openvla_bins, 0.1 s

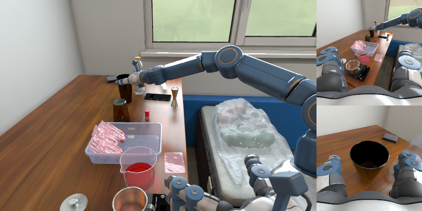R -157 -140 1036, -73 -1 68, 64 -37 67, 114, tips 0 -68 117, 15 68 118, -15 68 118. L 92 111 295, -37 -37 85, 93 -21 32, 115, tips 0 72 116, 15 -71 117, -15 -71 117. Camera 1260, -1 -88 -47

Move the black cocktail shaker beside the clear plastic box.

125 131 133 130 127 129 239 128 128 128 128 128 128 128 128 128 128 128 128 128 128 128 255 128 128 128 128 128 128 128 128 128
